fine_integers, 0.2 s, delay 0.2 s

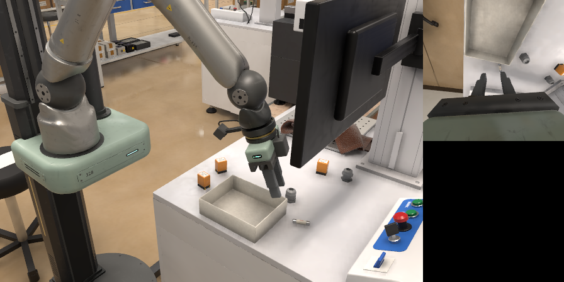R 583 159 107, 30 13 -95, -37 93 1, 32. Camera 927 -447 588, -58 66 -48, 76 65 -1
58268,15852,10721,-5251,27684,1060,3169

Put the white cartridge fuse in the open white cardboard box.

60691,19111,6764,-6238,26707,1346,3169
